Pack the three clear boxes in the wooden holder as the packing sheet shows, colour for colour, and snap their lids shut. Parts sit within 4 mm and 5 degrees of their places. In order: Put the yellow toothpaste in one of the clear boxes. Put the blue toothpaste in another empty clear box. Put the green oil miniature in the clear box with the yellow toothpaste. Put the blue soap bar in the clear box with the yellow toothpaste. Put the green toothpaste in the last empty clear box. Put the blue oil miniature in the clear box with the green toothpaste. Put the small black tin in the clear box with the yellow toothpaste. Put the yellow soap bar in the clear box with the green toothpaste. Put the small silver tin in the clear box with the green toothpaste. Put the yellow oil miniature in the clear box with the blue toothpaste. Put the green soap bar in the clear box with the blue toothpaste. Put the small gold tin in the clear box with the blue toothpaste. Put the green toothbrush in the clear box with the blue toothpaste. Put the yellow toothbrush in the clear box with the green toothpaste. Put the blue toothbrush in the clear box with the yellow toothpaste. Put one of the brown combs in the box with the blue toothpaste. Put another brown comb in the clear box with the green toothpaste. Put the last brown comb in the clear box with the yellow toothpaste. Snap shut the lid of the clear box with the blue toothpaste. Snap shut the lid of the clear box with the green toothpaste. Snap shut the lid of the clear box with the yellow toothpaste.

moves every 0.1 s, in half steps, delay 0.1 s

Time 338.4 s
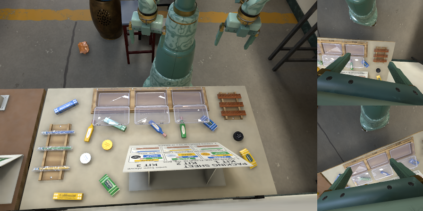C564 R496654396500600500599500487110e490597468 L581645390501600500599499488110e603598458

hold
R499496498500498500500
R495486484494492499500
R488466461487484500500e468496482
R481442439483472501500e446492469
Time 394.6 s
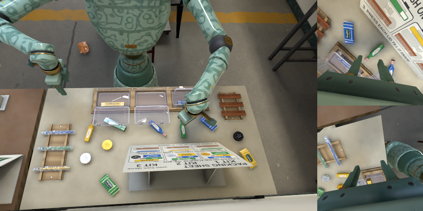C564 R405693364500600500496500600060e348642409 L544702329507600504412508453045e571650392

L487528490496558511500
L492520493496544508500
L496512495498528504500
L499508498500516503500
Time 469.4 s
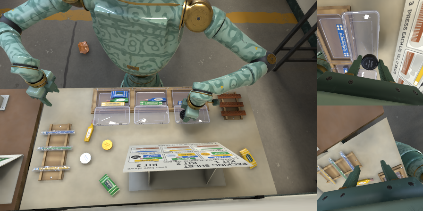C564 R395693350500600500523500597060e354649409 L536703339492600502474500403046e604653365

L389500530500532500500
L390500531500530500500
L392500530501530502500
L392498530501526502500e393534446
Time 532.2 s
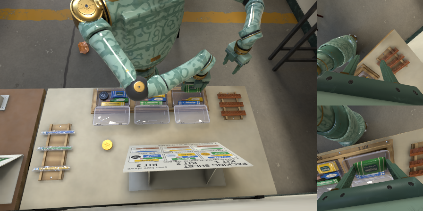C564 R552707374500600502600500504087e488653341 L599693399500600500554500416060e620643468

R500540500497500500500
R500536503
R499524506
R498518504
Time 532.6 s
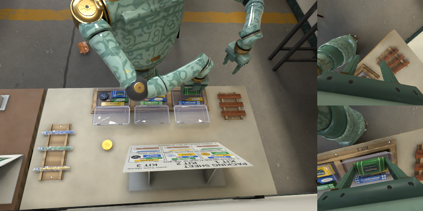C564 R552715375500600501600500504087e487657343 L599693399500600500554500416060e620643468

R498518501
R500522500
R500524500
R498520501
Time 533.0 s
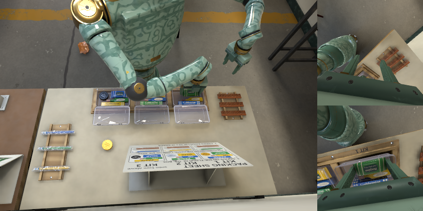C564 R552719375500600501600500504087e487659344 L599693399500600500554500416060e620643468

R498512501500500500510
R500504500500500500505
hold
hold
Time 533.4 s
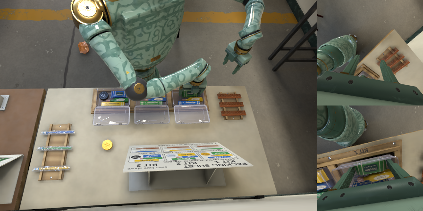C564 R552721375500600501600500504092e487661345 L599693399500600500554500416060e620643468

R498494501
R498472501
R494454499e501480484
R472460499e482486476
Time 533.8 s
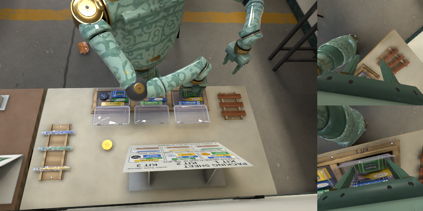C564 R552716375500600501600500504092e487658343 L599693399500600499554500416060e620643468

R445480497500500500460
R431490495500500500460
R434494495501500502460
R459496499501500502462
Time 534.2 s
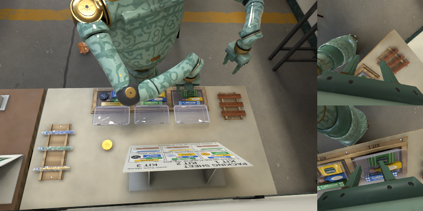C564 R539713374500600501600500504041e478657336 L599693399500600499554500416060e620643468

hold
R497500502
R498500501498500501486
hold
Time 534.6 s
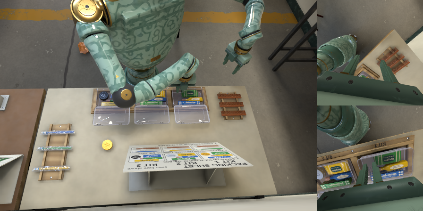C564 R537713374500600501600500504000e476657335 L599693399500600500554500416060e620643468

R500504500
R500532500
R501558502
R507546502
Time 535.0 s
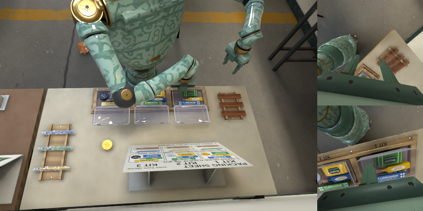C564 R537717374499600500600500504000e476658336 L599693399500600499554500416060e620643468

R516516501
R521500501502500499500
R520498503
R514500502
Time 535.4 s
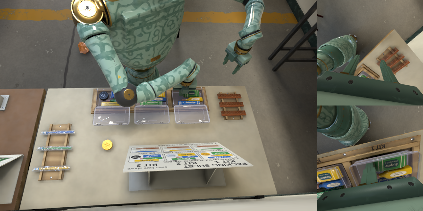C564 R541721375500600501600500504000e478662339 L599693399500600499554500416060e620643468

R507498500
R500492500e500504500
R493488500
R493492500
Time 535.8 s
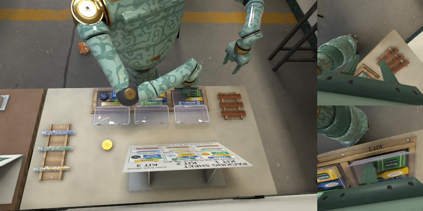C564 R542720375500600501600500504000e478662339 L599693399500600500554500416060e620643468

hold
hold
R500464500
R495430496500496500500
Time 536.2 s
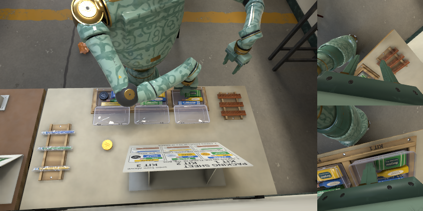C564 R542717375500600501600500504000e479660338 L599693399500600500554500416060e620643468

R466422476497478500500
R436436453497458500500
R419452436497446500500e415476452
R413464433498444501540e404486460
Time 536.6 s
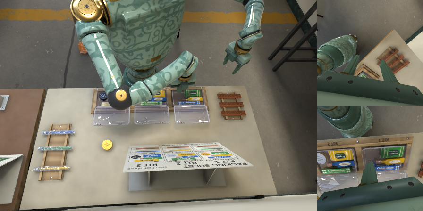C564 R531703366501600500596499529000e468652329 L599693399500600499554500416060e620643468

R411476433497446502540e397492468
R409486431496446501540e387498478
R405494429496444501528e380502488
R405498429497444500500
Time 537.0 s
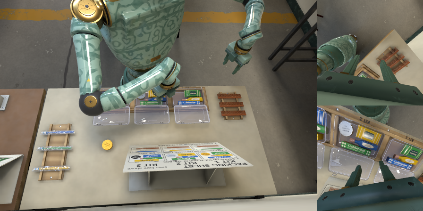C564 R512699352502600498577499564068e444651324 L599693399500600499554500416060e620643468

R405502429497444500500
R408502429497444500500
R408500429497446500500
R409500431497446500500
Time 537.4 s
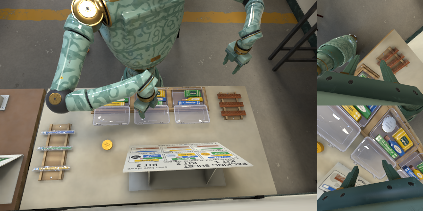C564 R492700337505600499544499590068e418649328 L599693399500600499554500416060e620643468

R409500431497446500500
R409502431497446500500
R411508433499446498500
R411514433499444498500
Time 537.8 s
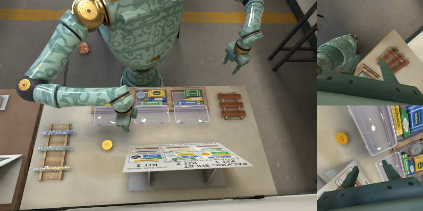C564 R475700324506600500511500599068e402644333 L599693399500600499554500416060e620643468

R412522434499444498500
R417528438499446498500
R431528450499456498500
R449524463500468500500
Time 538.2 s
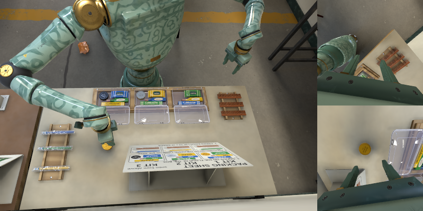C564 R455706309508600503469500595068e389636342 L599693399500600499554500416060e620643468

R470516478500480500500
R483508488500488500500
R492502496500494500500
R497500500
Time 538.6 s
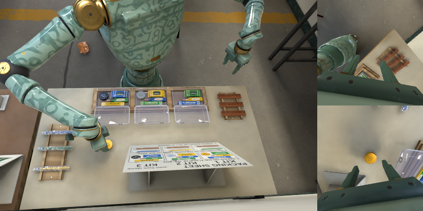C564 R451708306508600504459499591068e388635342 L599693399500600500554500416060e620643468

R500500500
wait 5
R501500502
hold
hold
R500498500
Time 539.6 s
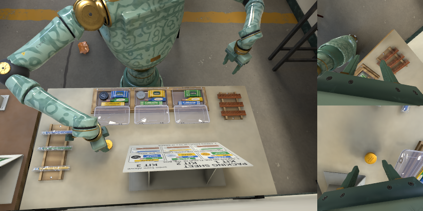C564 R451708306508600504459500591068e388636342 L599693399500600500554500416060e620643468

hold
R500504500
R500526503
R500548503
R498560501
R498558501
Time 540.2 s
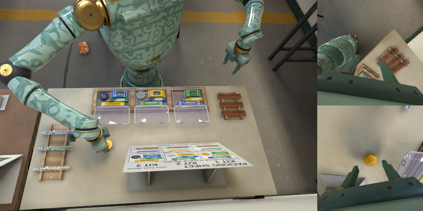C564 R451715306508600504459499591068e390639342 L599693399500600499554500416060e620643468

R498544501
R498526501
R500510500
R500502500
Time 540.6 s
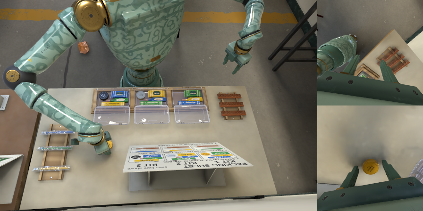C564 R451724306508600504459499591068e391642342 L599693399500600500554500416060e620643468

hold
R500500500500500500468
hold
hold
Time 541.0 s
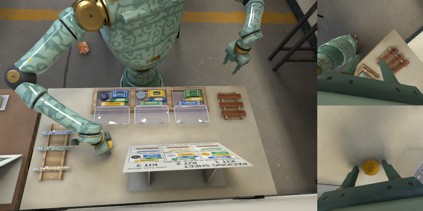C564 R451724306508600504459499591047e391643342 L599693399500600500554500416060e620643468

hold
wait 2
R498476501
R504450505499496498500
R523430520499476498500
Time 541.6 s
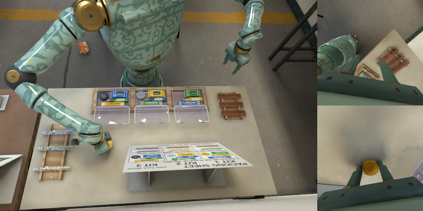C564 R451721306508600504459500591046e390640342 L599693399500600500554500416060e620643468

R546422538500454500500
R562426548501444502500
R573436555501442502500
R580452562500440500500
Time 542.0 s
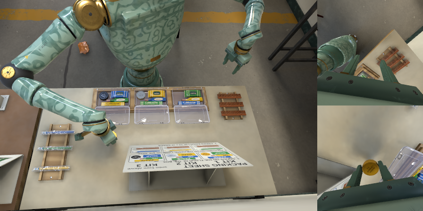C564 R461705314506600506432500573046e393640339 L599693399500600500554500416060e620643468

R585468566500440500500
R587484567500440500500
R589494567500442500500
R589498567500442500500
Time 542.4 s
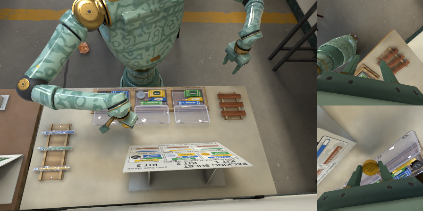C564 R479700328503600508407500537046e408648331 L599693399500600500554500416060e620643468

R591500569500442500500
R591500569500442500500e609536482
R588498569502442499500e613532489
R588498569502442499500e615526495
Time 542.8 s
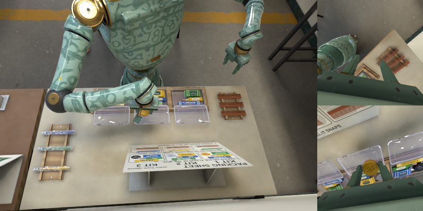C564 R496700340499600508400499500046e425654327 L599693399500600500554500416060e620643468

R589500567499442498500e616520504
R589506567499444498500e616520517
R589510567499444498500e612524528
R585518566502442499500e606528540
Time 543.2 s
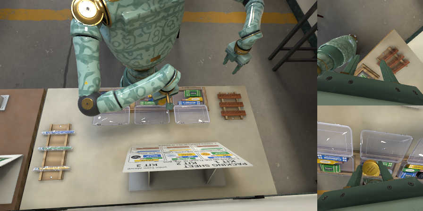C564 R516700355496600508409499458046e451659328 L599693399500600500554500416060e620643468

R583524562502444499500e596530550
R567524552500456497500e573528550
R548522539500468497500e549524541
R530516522500478497500e529518528
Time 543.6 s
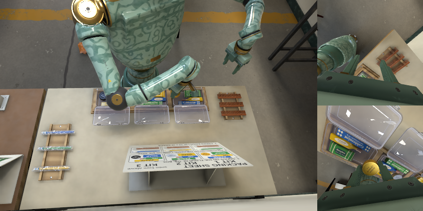C564 R534705368493600506435500424046e473665339 L599693399500600500554500416060e620643468

R517510512499488498500e516512518
R506504505500496500500
hold
hold
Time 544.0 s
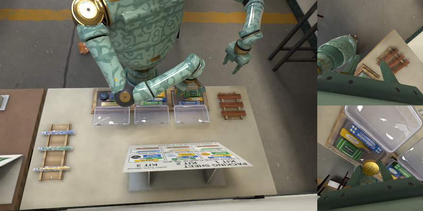C564 R538707371493600505441500419046e476666341 L599693399500600500554500416060e620643468

hold
hold
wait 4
R497522500498492501500
R494546499498488501500
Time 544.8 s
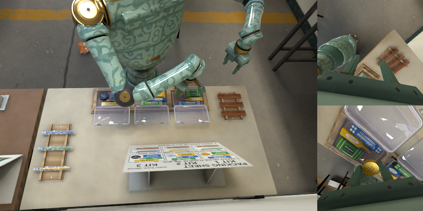C564 R537708371493600505442500419046e476666341 L599693399500600500554500416060e620643468

R496550501497492500500
R498542501
R500532500
R498524501
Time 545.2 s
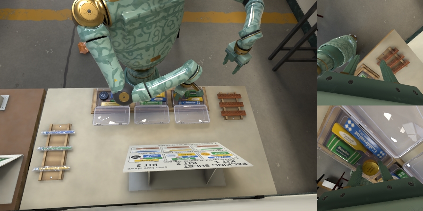C564 R537718371492600504446499416046e473674347 L599693399500600500554500416060e620643468

R498514501e493516513
R499508498500500500510
R500504500500500500503
R500500500
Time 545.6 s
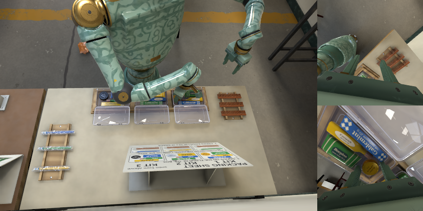C564 R537721371492600504446499416049e472676349 L599693399500600499554500416060e620643468

R498484501
R498470501499500498500
R498474501496500491500
R500486500492500486500
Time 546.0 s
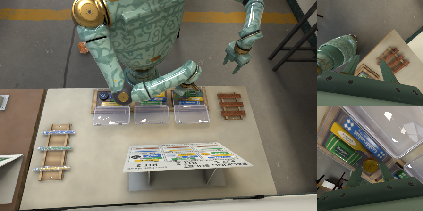C564 R537717371495600502446499416049e472674346 L599693399500600499554500416060e620643468

R500496500494500489500
hold
hold
R498500501500500500467
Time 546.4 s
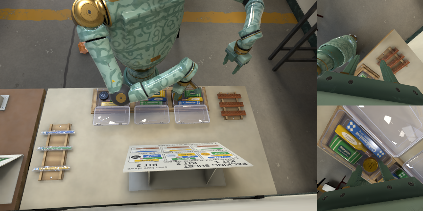C564 R537716371500600500446499416049e470675347 L599693399500600500554500416060e620643468

hold
hold
hold
hold
R496506501
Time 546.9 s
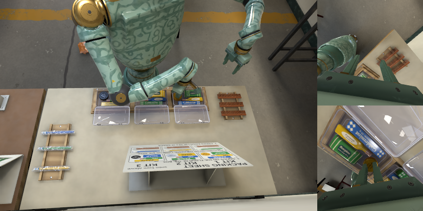C564 R537716371500600500446500416016e470675347 L599693399500600500554500416060e620643468

R492512503
R494514502
R497512502
R500506507
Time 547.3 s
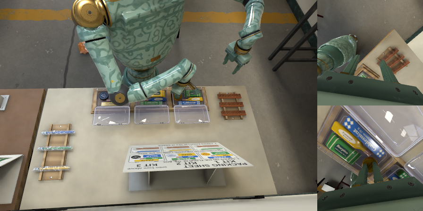C564 R536719371500600500446500416016e469677348 L599693399500600499554500416060e620643468

R501504512
R502504509
R499502506
R500492503
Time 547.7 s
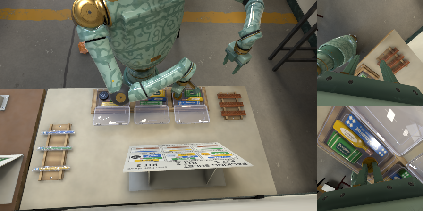C564 R536719373500600500446499416016e470677348 L599693399500600500554500416060e620643468

R498484501
R500484500
hold
hold
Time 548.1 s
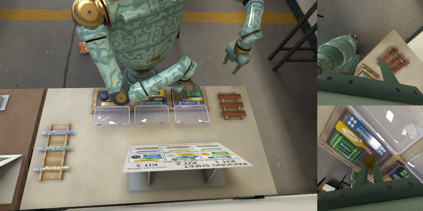C564 R536716373500600500446499416016e470675347 L599693399500600499554500416060e620643468

hold
R500476500e507490492
R495454496500504500500e507474477
R465444481502520499500e482460453
R433446465502538499500e449452436
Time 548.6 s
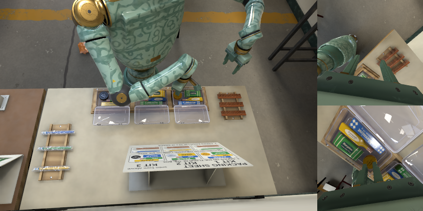C564 R535710372500600500444500417016e469671341 L599693399500600499554500416060e620643468

R413454456500548500500e427452435
R405464452501552502520e413454443
R404476450501550502500e402464457
R401486450501550502500e391470470
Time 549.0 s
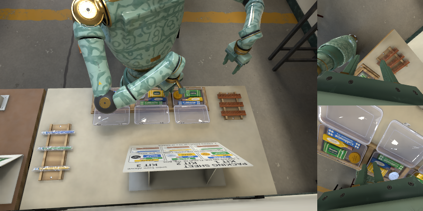C564 R517701363501600500419501442036e451662330 L599693399500600499554500416060e620643468

R399494451501550502500e384474483
R398498449501552502500e379474497
R400500448501552502500e378472508
R400502448500550503500e378468518
